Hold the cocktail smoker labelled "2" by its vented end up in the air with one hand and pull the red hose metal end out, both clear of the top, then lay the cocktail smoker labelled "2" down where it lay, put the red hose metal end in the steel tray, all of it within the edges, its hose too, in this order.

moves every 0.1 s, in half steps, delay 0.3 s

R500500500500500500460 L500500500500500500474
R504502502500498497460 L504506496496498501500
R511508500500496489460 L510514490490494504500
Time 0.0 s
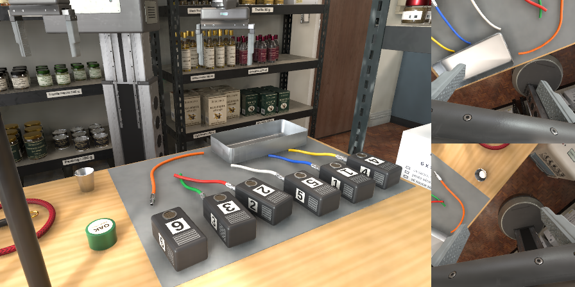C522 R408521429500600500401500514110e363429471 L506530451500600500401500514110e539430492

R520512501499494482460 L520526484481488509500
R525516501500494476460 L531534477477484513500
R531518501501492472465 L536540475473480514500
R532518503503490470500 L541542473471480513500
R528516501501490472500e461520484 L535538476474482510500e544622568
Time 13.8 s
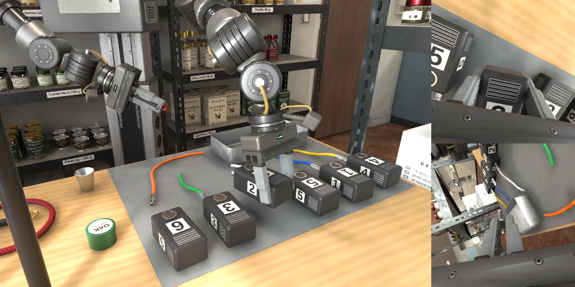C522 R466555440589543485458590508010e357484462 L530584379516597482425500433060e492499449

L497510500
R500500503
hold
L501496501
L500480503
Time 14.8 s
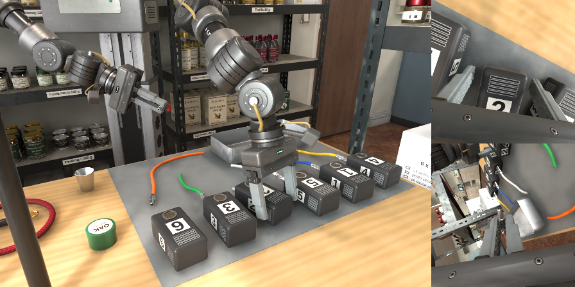C522 R467555439589541482460591509010e358485462 L529587381516597481426500433084e497495449

L465410538503510506460
L450418555504518510500
L439438570505526514466
L433456578505532517500
L432468579506534519500
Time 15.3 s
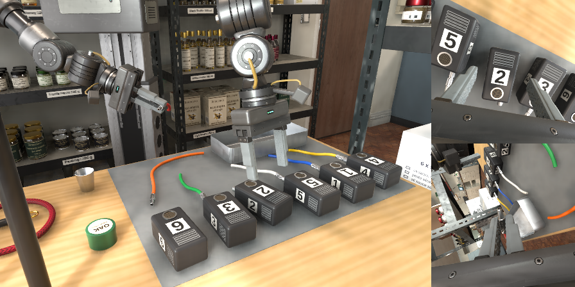C522 R467555439589541482460591509010e358485462 L524569386514597482423499436070e515478455

L432476579508536520500e546480544
R499500499 L429476579508536520500
L430476581508536520500
L429476582508536520500
L429474582508536520500
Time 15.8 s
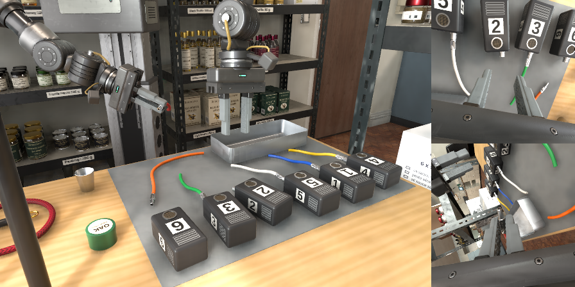C522 R467555439589541482460591509010e358485462 L508557404496599483410490459036e532471469

L430474581508536520500
L430476581508536520500
L432476582508536520500
L432476582508534517500
L435474580508532517500e508494512
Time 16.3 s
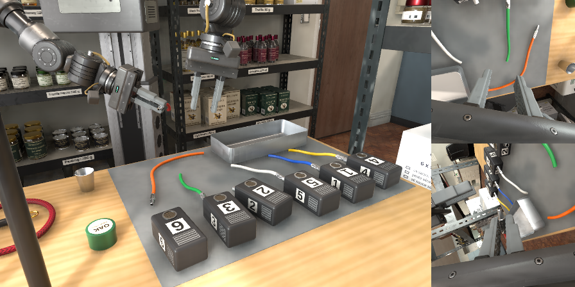C522 R467555439589541482460591509010e358485462 L489550426475597494404475491036e541469479

L445478567506528516500e502490509
L455484552507522513500e504496502
L475492532505514509500
hold
hold
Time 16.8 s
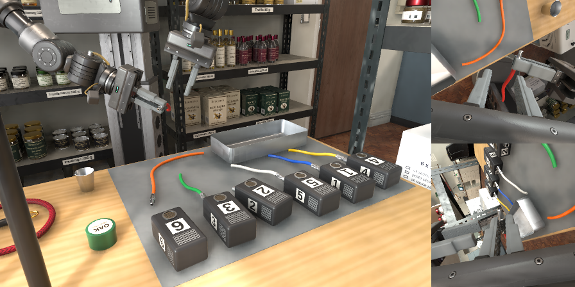C522 R467555439589541482460591509010e358485462 L474544442463593505408463514036e542468482

hold
hold
L490518504
L481538504
L477552505
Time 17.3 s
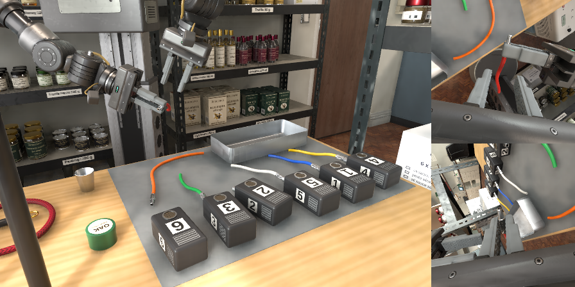C522 R467555439589541482460591509010e358485462 L471543446460591509411459519036e542468482

L477552505
L481544506
L486530505499500501500
L491516502
hold
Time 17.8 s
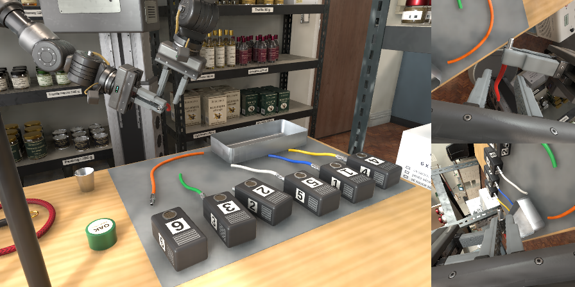C522 R467555439589541482460591509010e358485462 L467552447460591510411459518036e540472479

hold
L500498500500498500464
hold
L499500501500500500500
hold
